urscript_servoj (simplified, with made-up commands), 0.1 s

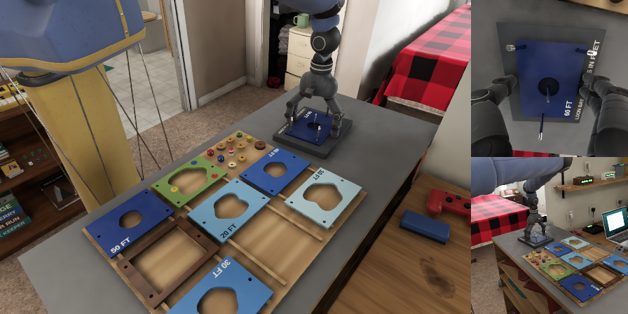R joints 94 5 -117 79 -65 9 -3, 814 107 906, -1 1 -100, -98 20 1, 125, tips 0 -75 177, 15 72 178, -15 72 178. Torso joints 806. Camera 953 -728 1438, -35 69 -63, 91 42 -4
servoj([1.6487, 0.0807, -2.0338, 1.3767, -1.1286, 0.1632, -0.0521])
rq_move(46)
set_thumb([0.000, -0.075, 0.177])
set_index([0.015, 0.072, 0.178])
set_middle([-0.015, 0.072, 0.178])
set_torso([0.806])

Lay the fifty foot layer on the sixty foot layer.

rq_move(41)
set_thumb([0.000, -0.077, 0.177])
set_index([0.015, 0.074, 0.178])
set_middle([-0.015, 0.074, 0.178])
